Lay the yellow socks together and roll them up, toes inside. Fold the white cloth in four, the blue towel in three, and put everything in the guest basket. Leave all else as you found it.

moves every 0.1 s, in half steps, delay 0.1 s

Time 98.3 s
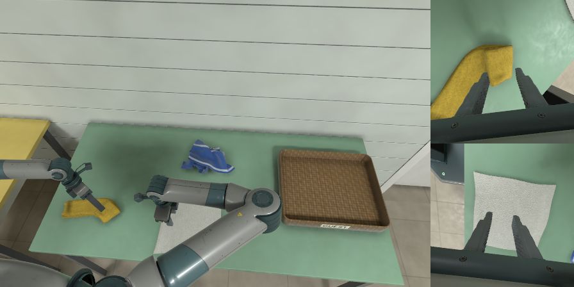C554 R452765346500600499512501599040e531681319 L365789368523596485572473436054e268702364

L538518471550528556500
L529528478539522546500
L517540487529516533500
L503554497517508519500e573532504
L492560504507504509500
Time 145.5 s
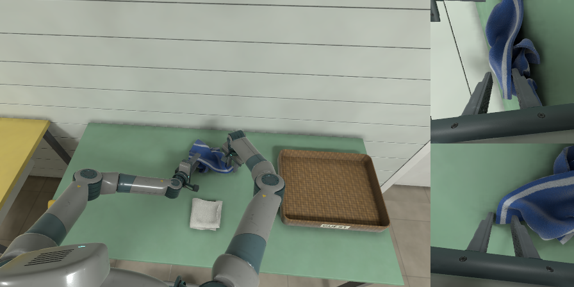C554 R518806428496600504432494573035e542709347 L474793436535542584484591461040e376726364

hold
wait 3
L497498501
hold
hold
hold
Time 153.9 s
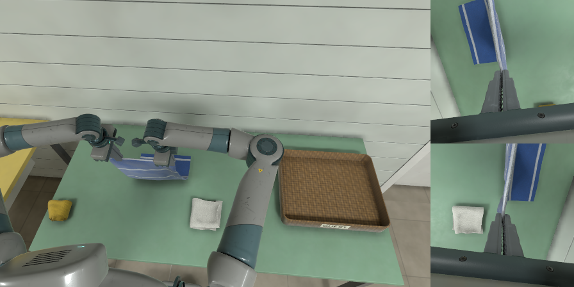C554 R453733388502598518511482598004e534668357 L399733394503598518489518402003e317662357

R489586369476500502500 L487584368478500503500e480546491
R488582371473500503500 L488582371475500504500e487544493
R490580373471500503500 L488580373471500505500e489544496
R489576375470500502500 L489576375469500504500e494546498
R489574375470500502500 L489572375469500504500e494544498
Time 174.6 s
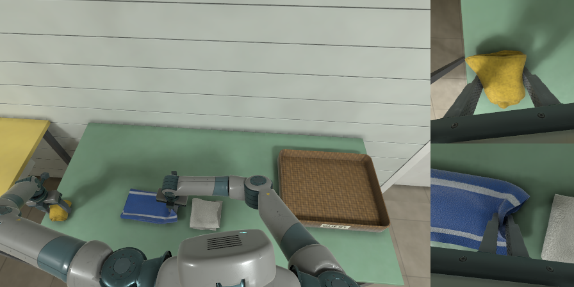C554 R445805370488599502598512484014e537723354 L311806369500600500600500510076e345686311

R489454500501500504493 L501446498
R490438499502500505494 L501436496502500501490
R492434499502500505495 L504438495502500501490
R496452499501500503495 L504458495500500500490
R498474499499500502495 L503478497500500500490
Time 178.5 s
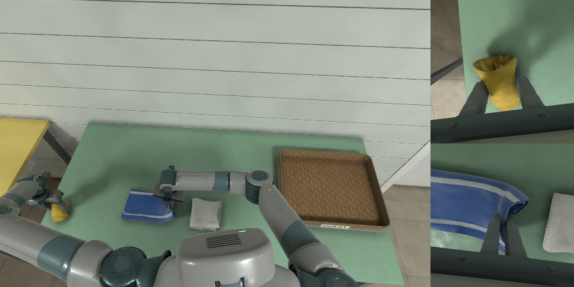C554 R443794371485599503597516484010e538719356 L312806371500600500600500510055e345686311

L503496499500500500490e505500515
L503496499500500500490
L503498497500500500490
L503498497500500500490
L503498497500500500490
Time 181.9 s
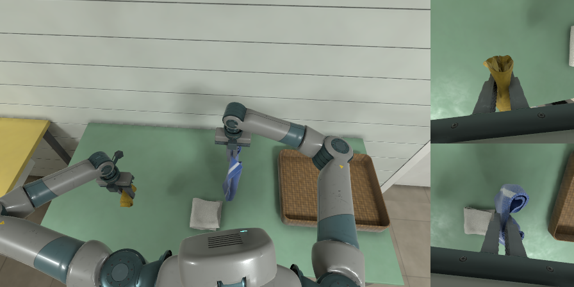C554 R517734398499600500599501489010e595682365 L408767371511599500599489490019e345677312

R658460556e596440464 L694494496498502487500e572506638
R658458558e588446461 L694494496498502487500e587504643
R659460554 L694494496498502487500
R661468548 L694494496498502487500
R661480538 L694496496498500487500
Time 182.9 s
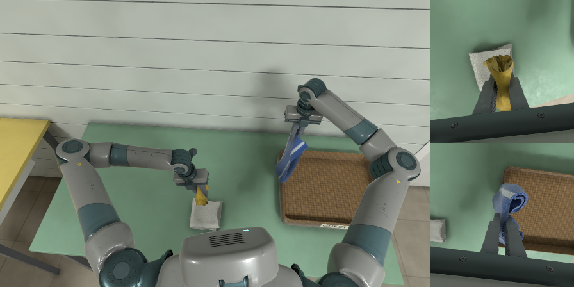C554 R582729415498600500599502489010e632675346 L487766372526597497596474490019e388681366

R583594487501500509500 L692494498498500487500
R579596487501500509500 L690496497498500487500e664528553
R581594488503500510500e537562456 L690496497500500487500e666528541
R587588488503500510500 L687496498500500487500e663524530
R589586487501500509500 L685500498500500487500e661526519
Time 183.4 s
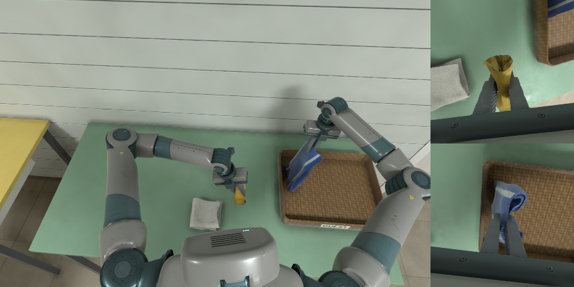C554 R601748413492600500599508489010e643685335 L527765372532594496594467490019e422685380

R593580488502500507500 L675512498
R593578488502500507500 L663528500501500492500
R596578487502500507500 L650548502
R596578487502500507500 L639564502
R596576487502500507500 L633572502e633560466
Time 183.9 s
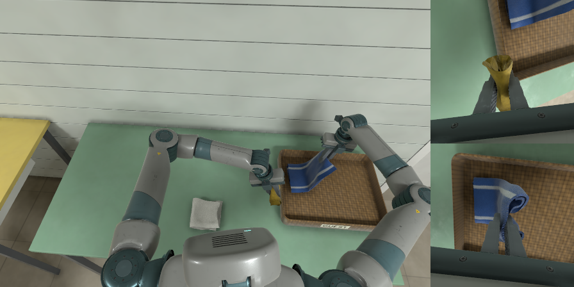C554 R621766411485599501598515489010e649694327 L564769371537593495592463490019e455692382

R596576487502500507500 L629576501e627558458
R594576486502500507500 L616576501e620554453
R592578486504500508500 L602574500e605552450
R585574488502500507500 L574570501
R576570489502500507500 L551568499
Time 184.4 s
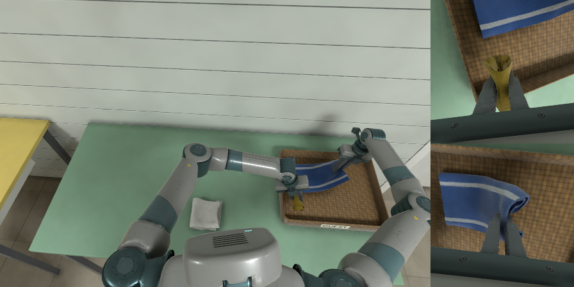C554 R641783409479598502597521489009e649701323 L590784372537593495592462490019e482703373

R563564490502500505500 L534564499
R549560492502500505500 L524560498
R536546494 L518546496
R524532493 L512532496
R512516496500500500500 L505516498
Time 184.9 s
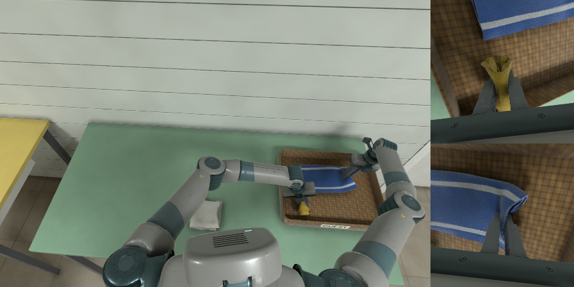C554 R655798407474597503596526489009e643708328 L599798372538593495592462490019e492712366

hold
hold
hold
hold
hold
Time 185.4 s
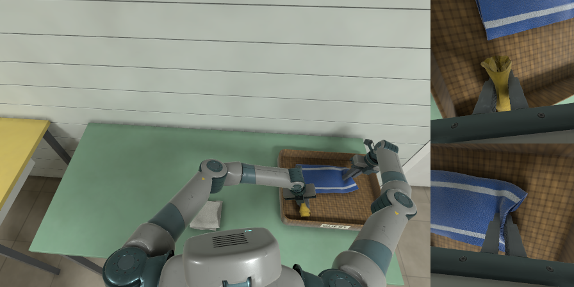C554 R657800407474597503596526489009e640709331 L600800372538592496592462490019e493713365

R496496494
L496498499
L494498498
L492498497
L494498498
hold
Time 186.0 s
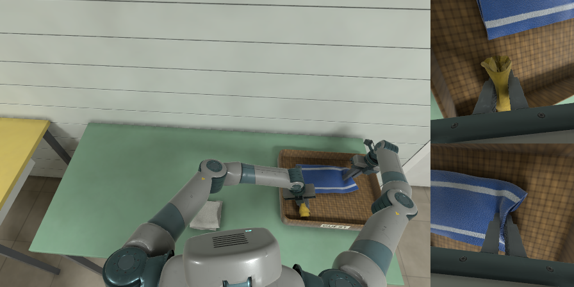C554 R657800407474597503596526489009e640709330 L600800371538593496592462490019e493713365

hold
hold
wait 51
R497496497500500500540 L499498497501500498540
R497496497500500500540 L499498497501500498540
R495496496500500500531 L497498497501500498540
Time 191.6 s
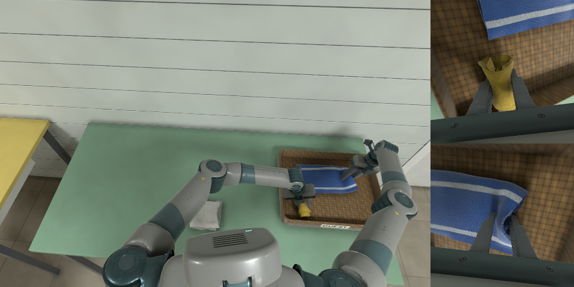C554 R657800407474597503596526489044e640709330 L600800372538592496592462490046e492713365

L496496499500500500534
hold
hold
R498494495
R501486496501500498500
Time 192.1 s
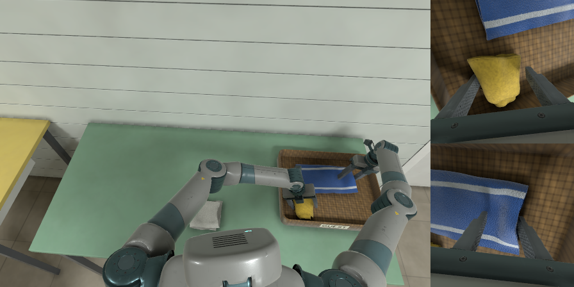C554 R657800407474597502596526489060e640709331 L599800372538592496592462490092e492713365

R506472494500500494500 L496496499
R512448491500500489500 L494490498
R515424486499500485500e544456465 L490480499
R513394475498500482500e558438450 L484460498
R506376466498500480500e562430444 L474442501e474464527
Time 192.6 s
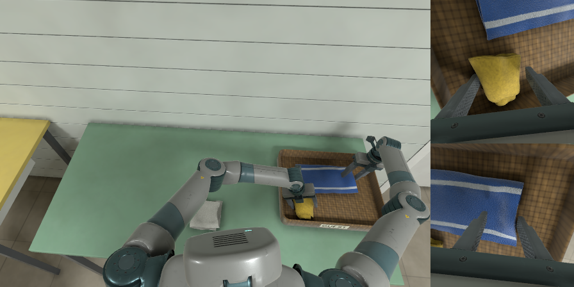C554 R660792406481598502597520489060e646705326 L599799372538592496592462490093e492713366

R480378459498500482500 L466426501e465454532
R454396456499500485500 L459418502e460448535
R412432456497500490500 L446414502499500504500e456444535
R379462459498500495500 L432414506499500508500e449438535
R353486459497500497500 L413416507500502513500
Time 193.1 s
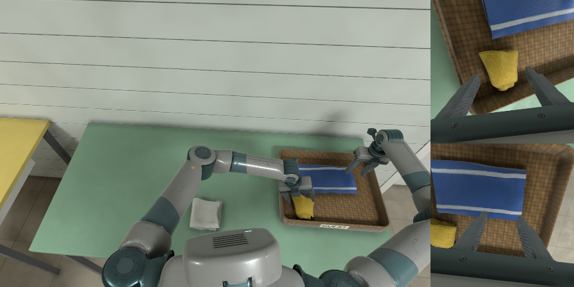C554 R652771398493600502599508489060e658692313 L591783372537593496592463490093e483703373

R344496460 L397418508502502518500
R338502460498498499500 L385424508502500520500
R336502459 L375430507502500520500e427434527
R336502459500498500500 L362446506500500517500e408442525
R338500460 L347462506499500515500e393450522
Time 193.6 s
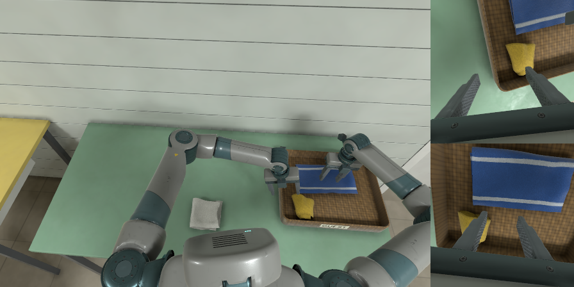C554 R620770390495600501599505489060e658694312 L569767375526596498596473489093e469689380

R338502460498500499500 L335478503500500513500
R340500461498500499500e458522559 L330486501499500510500
R340500461498500499500e448520569 L326490500499500508500
R340500461 L324492499499500508500
R340500461498500499500 L324492499501502509500
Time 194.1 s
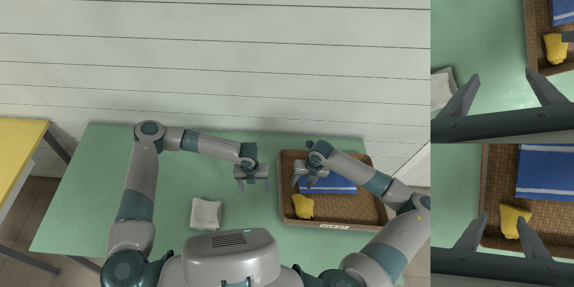C554 R587771383496600501599504489060e651698322 L535763376520598498597480489093e442680383

R340500461 L326492500499502510500e355482472
R342500461501500498500 L326492500499500510500e354476463
R342500461501498498500 L326492500499500510500
R341502459 L324494499501500509500
R340500461 L327492498501500509500
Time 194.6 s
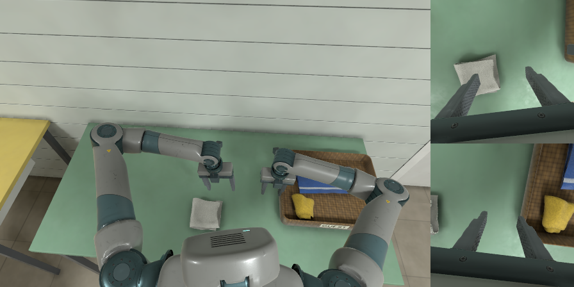C554 R553771375498600501599503489060e635704338 L499761377514599499598486489093e410676377

R343500459499500497500e371526577 L327492498499500508500e358484422
R342500461e362522572 L327492498499500508500e366484412
R344500460 L328492501499500508500e369486403
R344502460501500498500 L328492501501500509500e378490395
R347510465499500497500 L330490500501500509500e386492390
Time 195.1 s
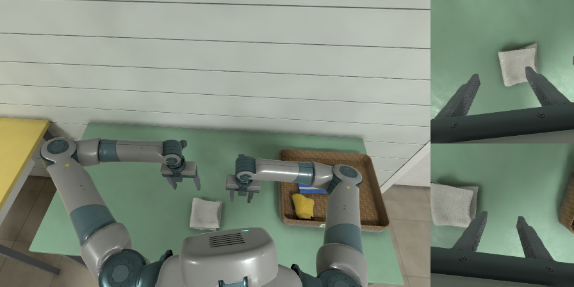C554 R520772367499600500599501489060e607709355 L463760377509600499599490489093e379673360

R349520472499500496500 L330490500500500511500e396496387
R355540483499500491500 L330490500500500511500e410500388
R363562492500498487500 L332492500500500511500e419502387
R372576503501500485500 L337490500501500509500e429504388
R383582507499500485500 L343490500501500509500e440506394
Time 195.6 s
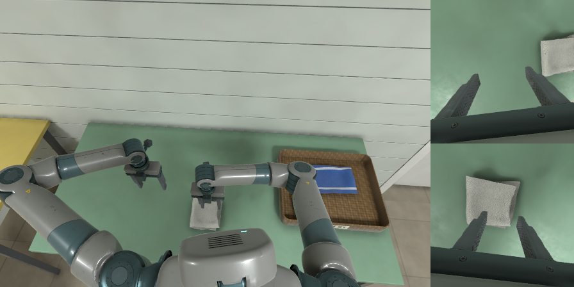C554 R489780363506600499599494490060e573714362 L427758378504600500599496488093e356672335

R408580508500500487500 L363492498e455506410
R437576505501498492500 L389494497
R469568504 L421496495501500504500
R493562502 L444496495
R506558500 L458496494
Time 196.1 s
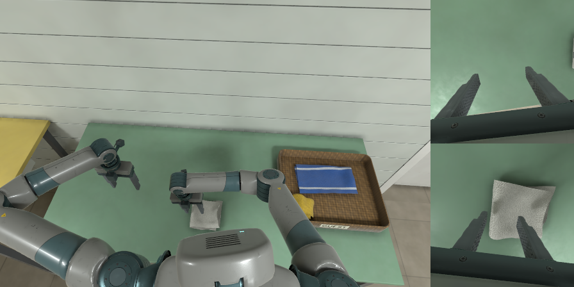C554 R472796365514599498598486490060e548720358 L401757378501600500599499488093e346673316

R511552500 L464496494
R507542498 L470498494
R505528498 L479498495
R503516497
hold
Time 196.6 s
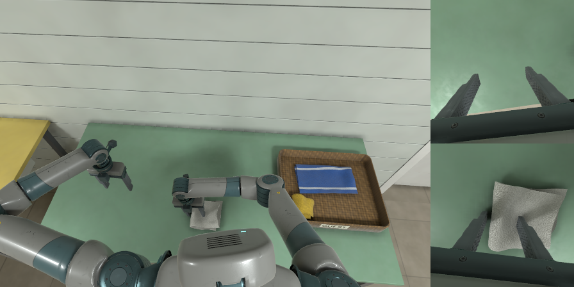C554 R473805365514599499599486490060e548725355 L394757377500600500599500488093e344674310

hold
hold
hold
hold
L505498498
hold
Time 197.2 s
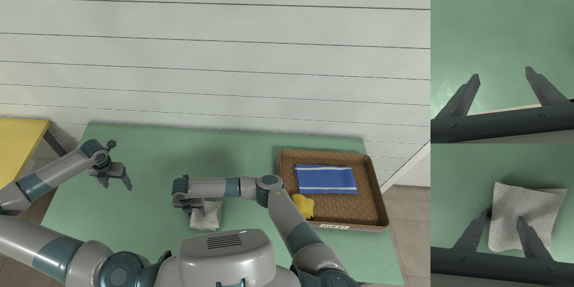C554 R473805365514599499598486490060e547725355 L394757377500600500599500489093e344674310

hold
hold
hold
R507506498499500502460
R510506497499500502460
R511506498499500502460
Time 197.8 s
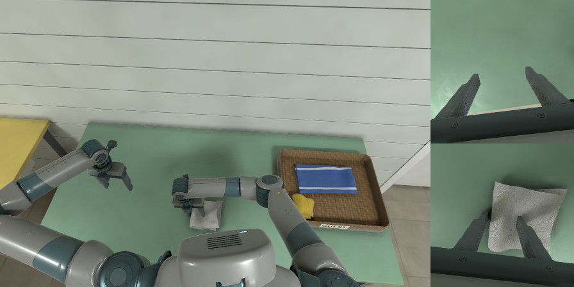C554 R474805365515599499598485490043e547725355 L394757377500600500599500488093e344674310

R510508495501500503490
R512508496501500503490
R515504495501500504490
R518484496500502511490
R523462495500502519491e563490514
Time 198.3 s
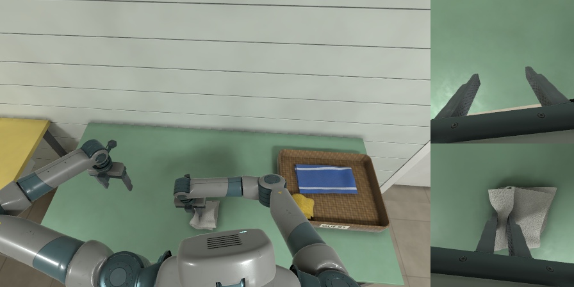C554 R475804365514599499599486490017e550725356 L394757377500600500599500489093e344674310

R522448497501502522492
R518444498501500522492
R510458497501500515492
R503476497
R501490496
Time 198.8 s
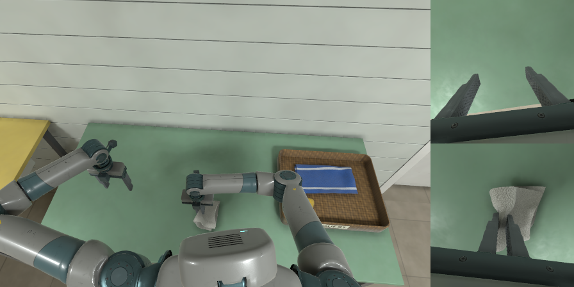C554 R479795365501600500599499490014e563723358 L395757377500600500599500488093e344674310

hold
hold
hold
hold
hold
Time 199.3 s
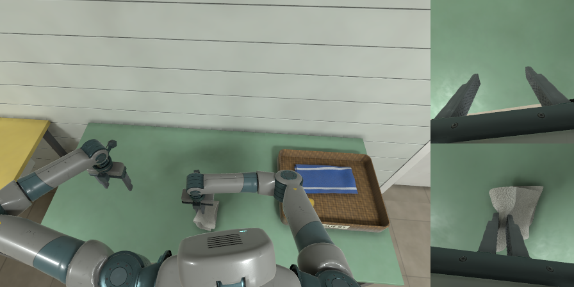C554 R479795365500600500599500490014e564723358 L394757377500600500599500488093e344674310

hold
R507482498
R514460496
R527424495
R538392494 L503496497
R549370494e543432528
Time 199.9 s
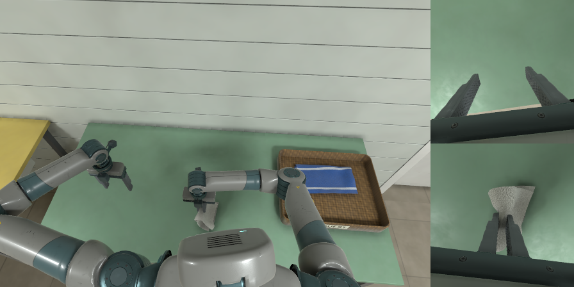C554 R481787364500600500599500490014e566721359 L394757377500600500599500488093e344674310

R558362493e549422528
R573374496e563430520
R592396498e584422515
R619432506498502499500e613426504
R639458509e636440488
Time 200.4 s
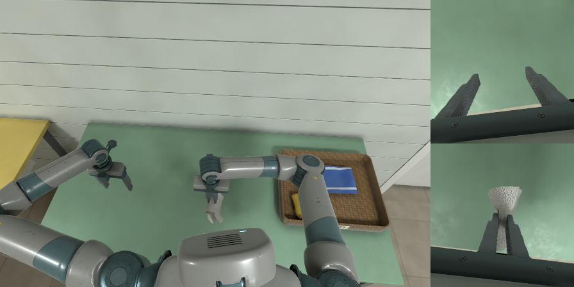C554 R495762364500600501599500490014e578706364 L394757377500600500599500488093e344674310

R655478512e649464470
R659486512e652480454
R660488514e652482443
R659490514e642480435
R659488514
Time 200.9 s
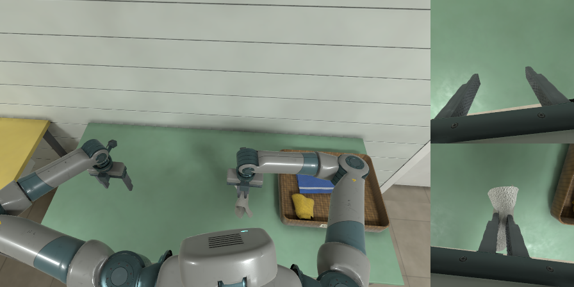C554 R527758367499600500599501489014e609697358 L395757377500600500599500488093e344674310

R659490514
R660490514
R661490512
R661490512
R659490514
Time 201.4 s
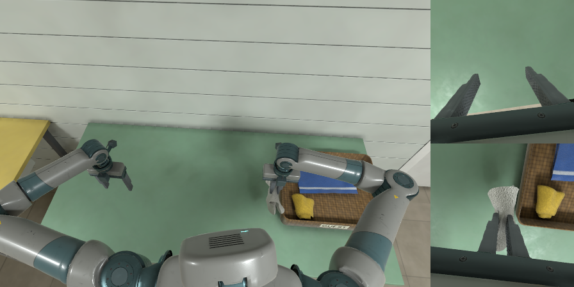C554 R561756370500600500599500489014e637693340 L395757377500600500599500488093e344674310

R659488514e588470400
R659490514
R660492510
R659496505
R660502497
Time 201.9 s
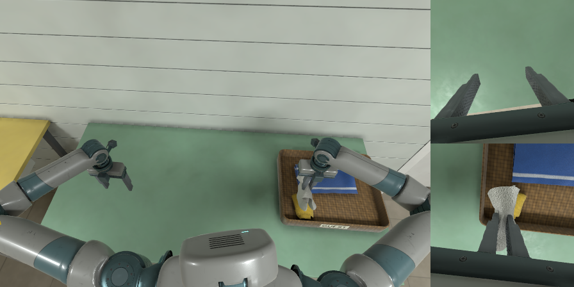C554 R594754373500600500599500489014e656688318 L395757377500600500599500488093e344674310

R659508488
R658512484
R657512481
R657514481
R658516479
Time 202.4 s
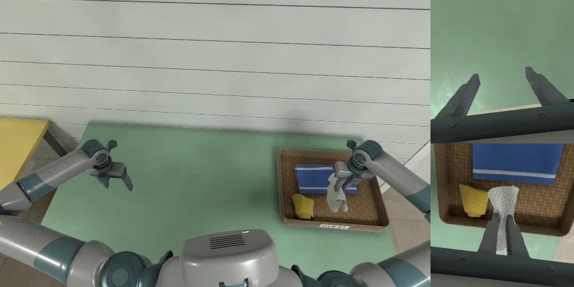C554 R627756371500600500599500489014e666685297 L395757377500600500599500488093e344674310

R653518482
R646522482
R622538484
R596558487
R560580492
